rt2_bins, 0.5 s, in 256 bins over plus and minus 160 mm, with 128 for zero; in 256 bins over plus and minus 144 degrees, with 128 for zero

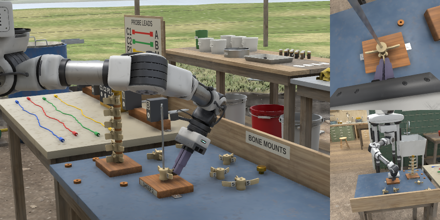R 684 -83 50, -54 6 -84, 11 99 0, 3. Base. Camera -126 -1349 546, 51 83 -21, 85 -53 -3

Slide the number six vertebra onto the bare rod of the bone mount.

0 128 128 124 128 128 128 200 128 128 128
